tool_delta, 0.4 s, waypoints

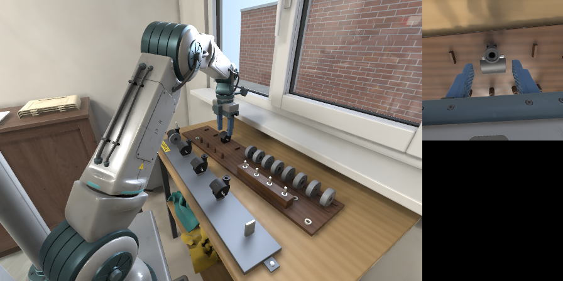R 48 337 726, 0 100 0, 56 0 -83, 56. Camera 407, -1 47 88, 100 3 0

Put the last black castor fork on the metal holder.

R500501517500500500500
